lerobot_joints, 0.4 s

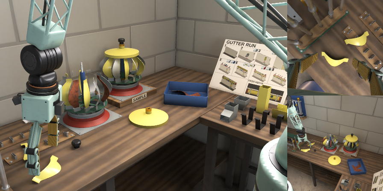R joints -21 46 112 7 14 154, 733 287 836, 11 8 -99, 65 -76 1, 149. Torso joints 149. Base. Camera -42 624 1371, 64 -67 -38, -73 -69 -1
{"j1.pos": -21.4, "j2.pos": 46.4, "j3.pos": 112.2, "j4.pos": 7.2, "j5.pos": 14.1, "j6.pos": 154.1, "grip.pos": 85, "t1.pos": 148.8, "forward.pos": 0.0, "left.pos": 0.0, "turn_left.pos": 0.0}

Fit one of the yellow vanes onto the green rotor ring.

{"j1.pos": -21.4, "j2.pos": 48.9, "j3.pos": 111.5, "j4.pos": 8.6, "j5.pos": 12.3, "j6.pos": 152.8, "grip.pos": 85, "t1.pos": 148.8, "forward.pos": 0.0, "left.pos": 0.0, "turn_left.pos": 0.0}
